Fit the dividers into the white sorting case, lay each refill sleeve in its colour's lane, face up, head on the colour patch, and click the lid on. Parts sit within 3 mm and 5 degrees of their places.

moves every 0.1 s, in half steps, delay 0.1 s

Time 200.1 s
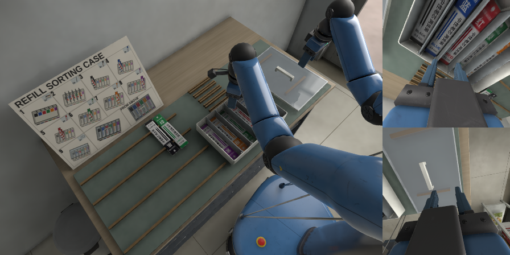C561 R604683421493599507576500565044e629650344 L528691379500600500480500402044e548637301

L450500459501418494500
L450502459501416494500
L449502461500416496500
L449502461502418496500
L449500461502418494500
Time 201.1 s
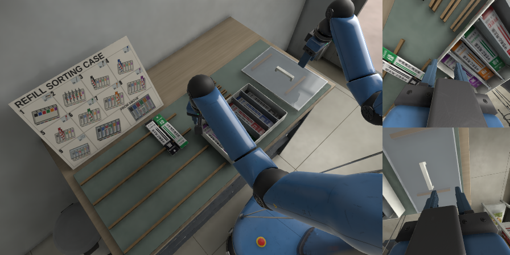C561 R604683421493599508576500565044e629650344 L498691356501599512600500492044e542644284

L445500461506416501500
L445500461506418502500
L451500462504424502500
L456500466504432502500
L467500475504452502500
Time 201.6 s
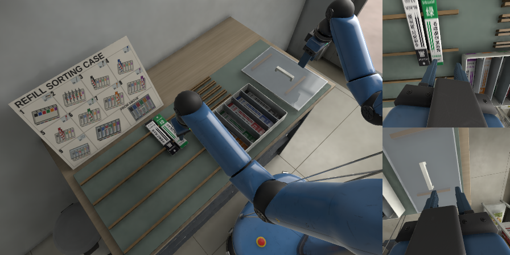C561 R604683421493599508576500565044e629650344 L485691347491599514583500555044e541646278

L480500485501470503500
L492500494499486502500
L498500499500496500500
hold
hold
hold
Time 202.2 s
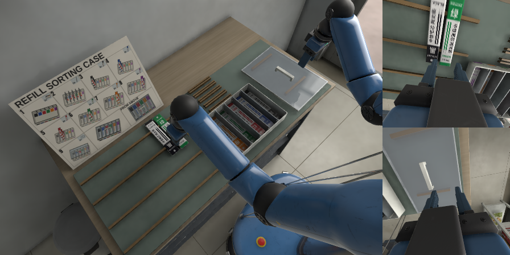C561 R604683421493599508576500565044e629650344 L482692345489598513575500567044e541646277

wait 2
L488504512500500500460
L476508526500500500460
L466508538500500500460
L462510542
L462514542500500500463
